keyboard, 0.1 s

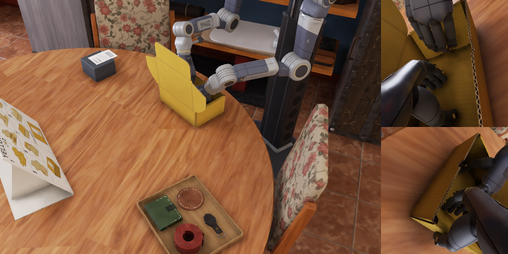R -18 992 1347, -38 92 1, 57 24 -78, 46, tips 15 22 124, 20 80 126, 4 84 125, -13 86 121, -28 88 109. L 54 1021 1224, 0 100 0, 91 0 -42, 55, tips 16 -12 124, 21 -86 125, 4 -78 125, -12 -81 121, -27 -84 109. Base. Camera 1038, 1 68 73, 100 -2 0

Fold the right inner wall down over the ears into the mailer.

R> a2 f1 w2 k2 q1 l2 x29 thumb 0 5 -2 index 0 -5 -1 middle 0 -5 -1 ring 0 -4 0 little 0 -5 0 L> x15
